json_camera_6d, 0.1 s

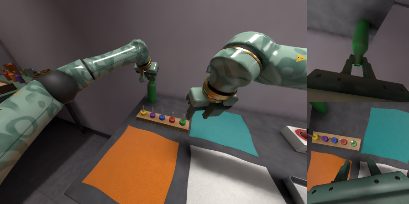R 153 47 358, -2 58 81, 100 -3 4, 49. L -11 -141 598, 24 29 93, -93 -21 30, 27. Base. Camera 1235, 0 -82 -57
{"right": {"position": [0.153, 0.047, 0.358], "rotation": [-0.046, -0.813, 0.580, 0.999, -0.029, 0.039], "gripper": 0.049}, "left": {"position": [-0.011, -0.141, 0.598], "rotation": [-0.285, 0.932, -0.223, -0.929, -0.212, 0.304], "gripper": 0.027}, "base": [0.000, 0.000, 0.000]}

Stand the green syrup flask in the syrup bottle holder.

{"right": {"position": [0.153, 0.047, 0.357], "rotation": [-0.046, -0.814, 0.580, 0.999, -0.029, 0.039], "gripper": 0.049}, "left": {"position": [-0.011, -0.144, 0.595], "rotation": [-0.285, 0.933, -0.220, -0.929, -0.212, 0.305], "gripper": 0.001}, "base": [0.000, 0.000, 0.000]}
